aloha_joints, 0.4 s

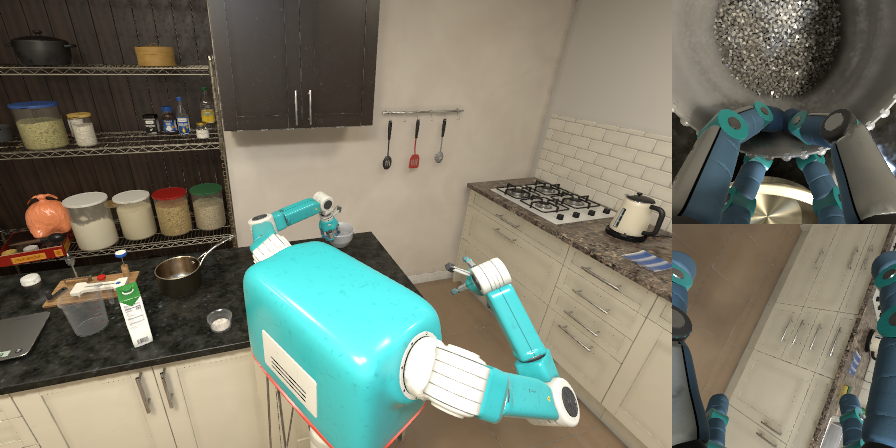R joints 47 30 -21 133 39 -101 91, 462 -118 292, 69 38 -61, 70 -55 45, 126, tips 0 -73 123, 72 0 123, 0 72 123, -72 0 123. L joints 34 71 -22 78 -111 80 -29, 517 574 129, 31 6 -95, 79 -57 22, 2, tips 0 6 122, 7 0 122, 0 -9 123, -10 0 123. Torso joints 550. Base. Camera -410 -446 886, 61 66 -44, 74 -68 1
[0.594, 1.239, -0.389, 1.355, -1.929, 1.393, -0.508, 0.02, 0.000, 0.006, 0.122, 0.007, 0.000, 0.122, 0.000, -0.009, 0.123, -0.010, 0.000, 0.123, 0.825, 0.523, -0.373, 2.325, 0.682, -1.769, 1.585, 1.00, 0.000, -0.073, 0.123, 0.072, 0.000, 0.123, 0.000, 0.072, 0.123, -0.072, 0.000, 0.123, 0.550, 0.000, 0.000, 0.000]

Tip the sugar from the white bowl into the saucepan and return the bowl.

[0.433, 1.386, -0.242, 1.438, -1.909, 1.443, -0.227, 0.00, 0.000, -0.019, 0.101, -0.027, 0.000, 0.089, 0.000, 0.029, 0.086, 0.028, 0.000, 0.087, 0.822, 0.524, -0.373, 2.326, 0.680, -1.767, 1.584, 1.00, 0.000, -0.073, 0.123, 0.072, 0.000, 0.123, 0.000, 0.072, 0.123, -0.072, 0.000, 0.123, 0.550, 0.000, 0.000, 0.000]
